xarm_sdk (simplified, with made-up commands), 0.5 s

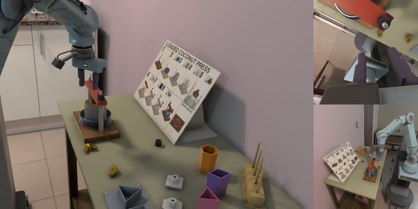R 253 -347 211, -1 0 -100, -75 -67 0, 40. Camera -684 -166 612, 81 -39 -44, -39 -92 8
arm.set_servo_cartesian([252.8, -347.2, 211.0, 179.9, 0.3, -48.2])
arm.set_gripper_position(469)

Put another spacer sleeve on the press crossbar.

arm.set_servo_cartesian([209.7, -444.5, 212.1, 180.0, 0.5, -57.0])
